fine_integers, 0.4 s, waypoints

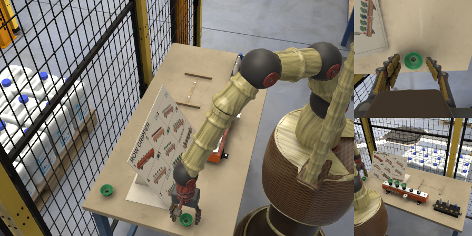R 287 490 860, 0 0 -100, -94 -34 0, 71. Base. Camera -142 1054 2136, 44 -54 -72, -79 -61 -2
28742,48968,86047,-25669,18078,-35,7070,0,0,0

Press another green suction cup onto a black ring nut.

28697,48939,85148,-25625,18050,-33,7070,0,2,-1
